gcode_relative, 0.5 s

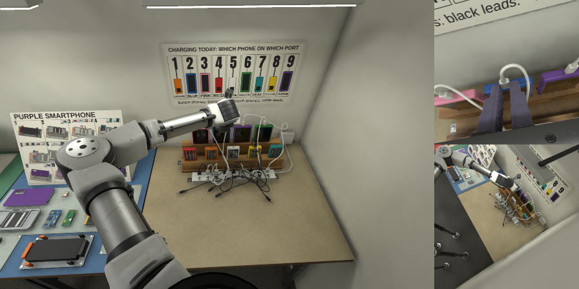R 901 -54 217, 70 0 -72, 0 -100 0, 11. Base. Head -3 44. Camera 252 -4 725, 72 -3 -69, -5 -100 0

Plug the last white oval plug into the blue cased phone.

G91 G1 X0.1 Y1.4 Z-4.7 A0.0 B0.0 C0.0 S0.0
